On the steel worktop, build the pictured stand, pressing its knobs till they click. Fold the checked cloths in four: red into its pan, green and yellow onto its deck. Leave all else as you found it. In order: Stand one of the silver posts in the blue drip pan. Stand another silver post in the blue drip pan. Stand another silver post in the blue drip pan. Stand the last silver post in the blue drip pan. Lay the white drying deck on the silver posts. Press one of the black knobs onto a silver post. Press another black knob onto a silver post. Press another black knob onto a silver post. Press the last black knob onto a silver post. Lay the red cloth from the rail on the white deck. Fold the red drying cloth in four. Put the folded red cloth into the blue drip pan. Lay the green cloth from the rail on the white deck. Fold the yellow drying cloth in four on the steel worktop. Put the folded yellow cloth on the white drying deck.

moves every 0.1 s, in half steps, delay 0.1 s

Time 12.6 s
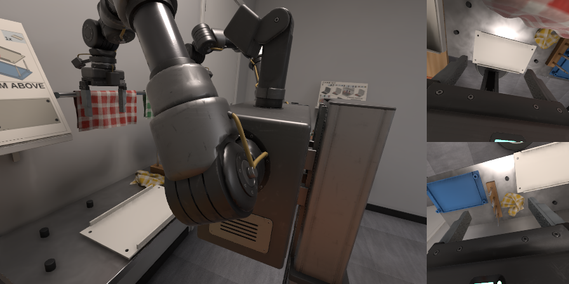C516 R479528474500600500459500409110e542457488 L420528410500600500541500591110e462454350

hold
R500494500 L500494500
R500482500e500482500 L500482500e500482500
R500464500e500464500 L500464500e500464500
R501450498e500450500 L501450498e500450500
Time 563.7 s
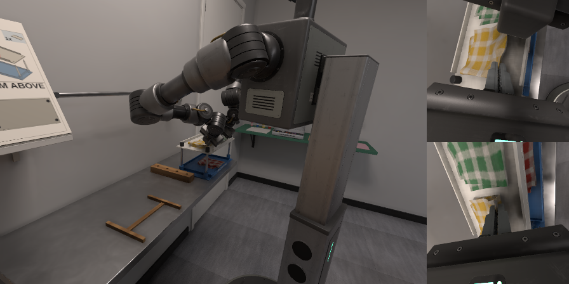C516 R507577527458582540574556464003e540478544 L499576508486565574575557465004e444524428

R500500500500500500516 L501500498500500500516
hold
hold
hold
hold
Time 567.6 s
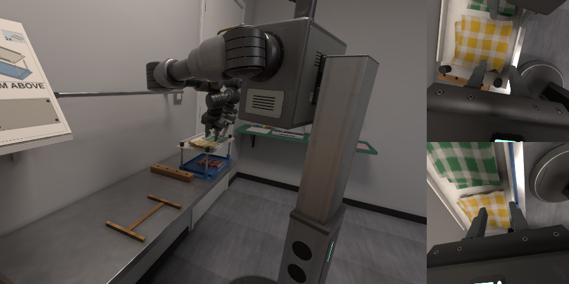C516 R513568527475597501588523458042e568471565 L503567506496590543588523459043e451496454

R522450524502498510500 L504450487499498511500e528404534
R521450526502498510500 L504450487499498511500e534402530
R522452524500500509500 L504450487497498510500e537406524
R521454521500500509500 L503454488498500508500e536412517
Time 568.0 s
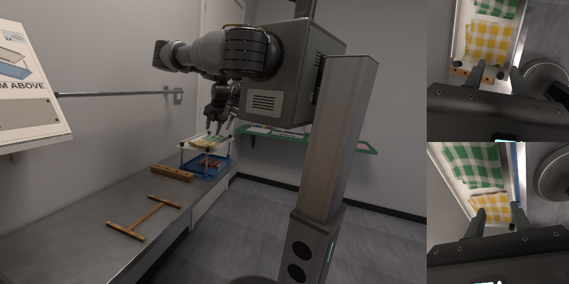C516 R517557532468595502586530459047e579464568 L504557504489590543586530460048e456477460

R516464517501500507500 L504464491499500506500e531428510
R510478511500500504503 L502476492500500504503e524446505
R504490506 Le515474505
L496494498499500502500
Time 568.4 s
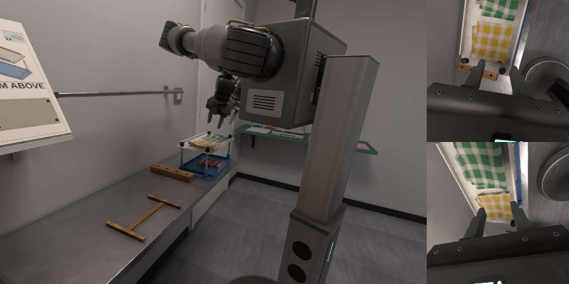C516 R521550535464593502585534459047e589461570 L505550502485589542585534460048e462462462

hold
hold
hold
hold
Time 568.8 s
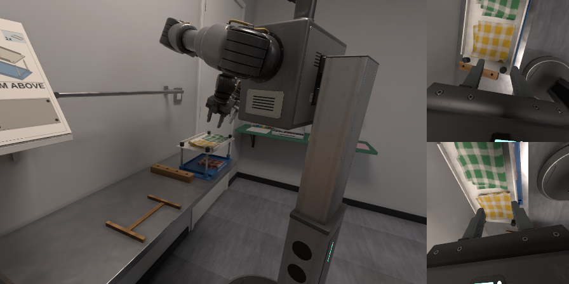C516 R521550536464593502585534459050e590461570 L504549502484589542585534460051e463461462

hold
hold
L494506504498500499494
L486510506497500496500e489496490
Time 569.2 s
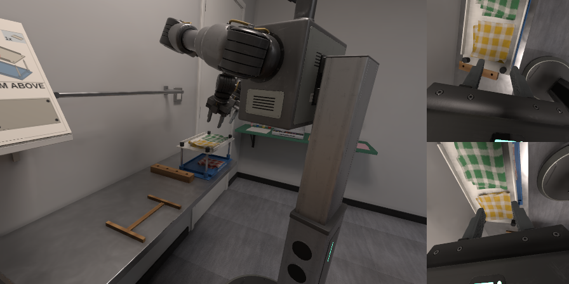C516 R521550535464593502585534459050e590461570 L505549502484589542585534460051e463461462

L473518514495498496500e481492484
L464522520494498495494e475492479
L456526523492498494500e468514478
L453526524493498492494e463524476
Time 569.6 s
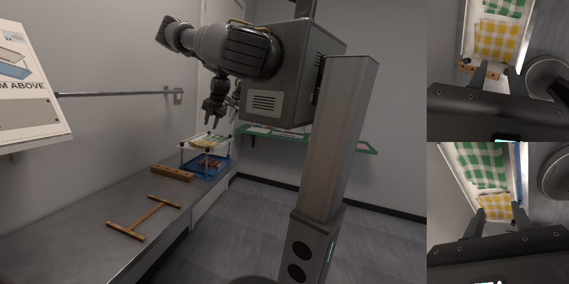C516 R521550535464593502585534459050e589461570 L499553505486591538586530459039e460460460

L453530524493500492500e463528476
L453532524493500492494
L456532523490498493500
L460534523490498493494
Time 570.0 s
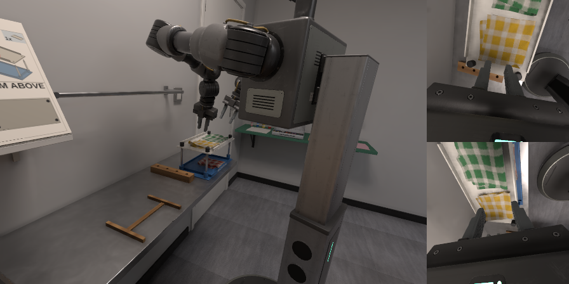C516 R521550535464593502585534459050e589460570 L490559510491594533588523458027e453465455

L465540521489498490500
L469544518487500489493
L472546517487500489500
L474544517489500490500
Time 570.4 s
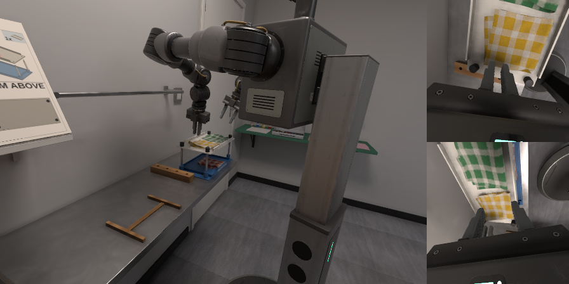C516 R521550536464593502585534459050e589460570 L483567514496597525589514457014e450472454

L483534512491498491500
L489522508494498495500
L496512505
L497504501
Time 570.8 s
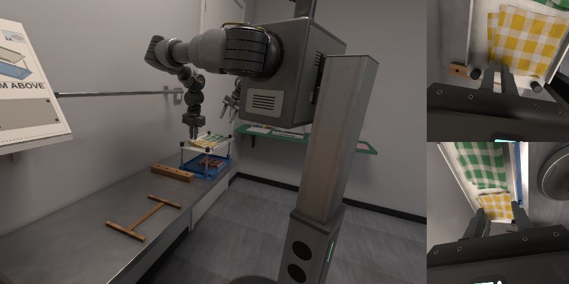C516 R521550536464593502585534459050e589460570 L480573516501598519590507457014e451478455

L498500499500500500500
hold
hold
hold
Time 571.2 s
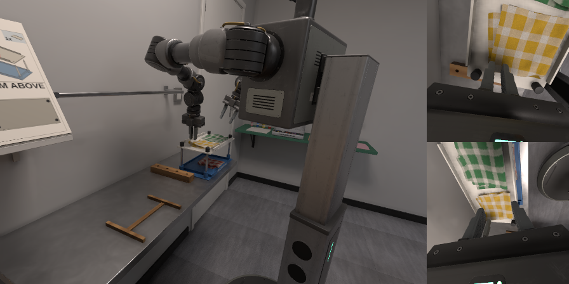C516 R521550535464593502585534459050e589460570 L479574516501598519590507457014e451478455

L500502500
L500504500
L499508497498500499500
L499510497
L499512497497500501500
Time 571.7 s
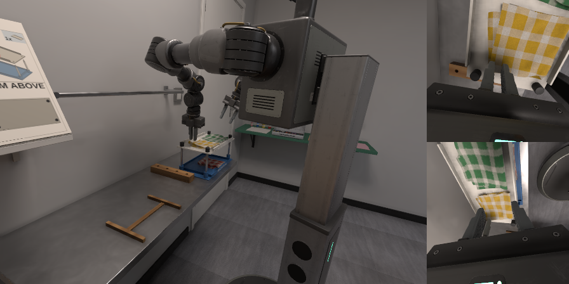C516 R521550535464593502585534459050e589460570 L479575516502598518590506457014e451479455

L498512499497500501500
L498512499
L497512496498500499500
L498512495498500499500
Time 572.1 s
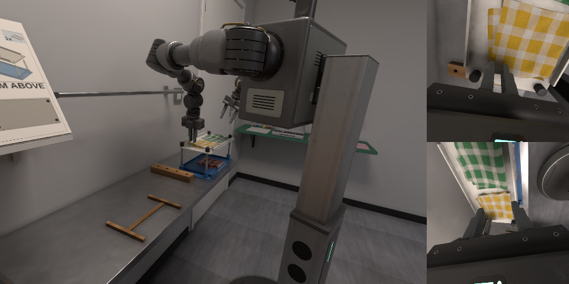C516 R521550536464593502585534459050e589460570 L479577516501599517590506457014e452480456

L498512495498500499500
L497512496498500499500
L497512496498500499500
L498510495498500499500
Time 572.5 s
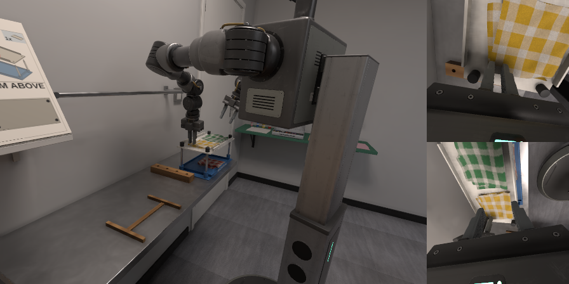C516 R521550535464593502585534459050e589460570 L478580515502599515590505457014e452482456

L498510495498500499500
hold
L499504497
hold
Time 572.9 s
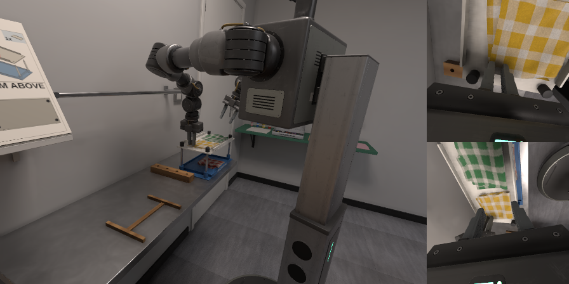C516 R521550535464593502585534459050e589460570 L478581514503599514590504457014e452484456

hold
L500500500
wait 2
L500494500
R503498499 L500486500500500500505e501482503
R504496500502498501500 L501474498499500502500
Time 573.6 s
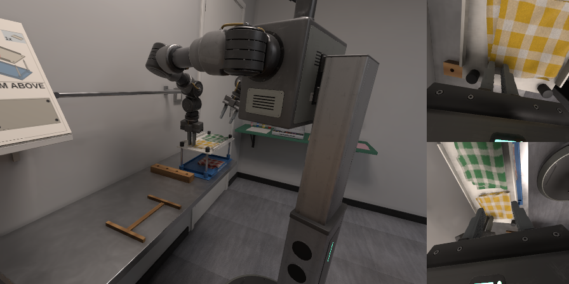C516 R521550535464593502585534459050e589460570 L478581514503599514590504457014e452484456

R506494501502498501505 L503464495501500503513
R507494503 L503456490503500504500
R507494503498500499508 L500456482505500504508
R507494503 L497458474505500504500
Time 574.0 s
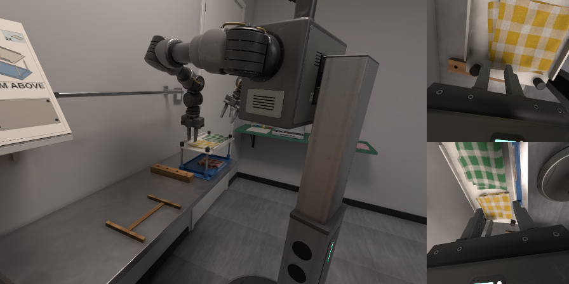C516 R522549536463593502585534460058e591460570 L478574513501599515590506457033e451478455

R509492504499500497503 L499460471507502503507
R511492505 L497460470507502503500
R511492505499500497503 L498460468506500505508
R511494505 L500460469506500505500
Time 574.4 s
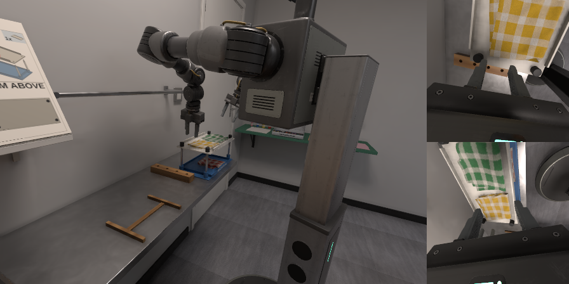C516 R524547537465594501585533460064e593459570 L478566507498598520590511457048e447472450

R510494507499500497503 L500460469506500505505
R511494505 L498462468506500505500
R511492505499500497503 L496466467505500504506e484466473
R511490505 L496472462505502503500e483470470
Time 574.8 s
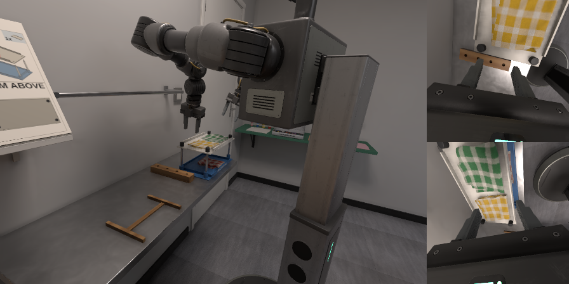C516 R526546538466594501586531459070e595458571 L477558501494597525589516458060e443466445

R513490506 L494478457505502504506
R515492505499500497500 L491482454
R515492505499500497505 L491486454503500504505
R515490505499500497500 L489486453504500502500
